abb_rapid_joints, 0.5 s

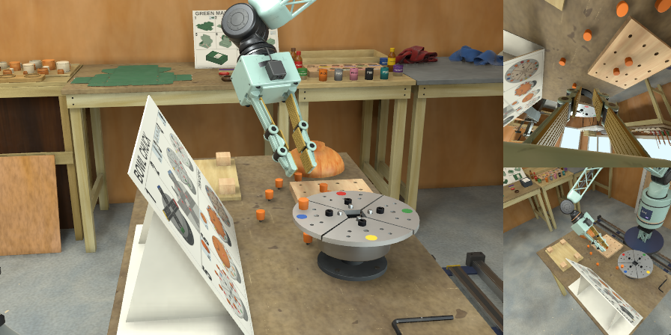R joints 5 54 73 41 79 47, 899 142 117, -24 67 -71, -94 -34 0, 32. Torso joints 30. Base. Camera 1117 1251 507, -11 -94 -34, -99 11 -1
MoveAbsJ [5.0,53.9,73.4,40.9,78.9,47.1], vmax, fine, tool0;
g_MoveTo 31.9;
Set_torso [30.4];
Set_base [0.0,0.0,0.0];

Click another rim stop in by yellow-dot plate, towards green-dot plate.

MoveAbsJ [3.3,46.6,82.0,21.4,62.4,53.7], vmax, fine, tool0;
Set_base [-0.1,0.0,0.0];
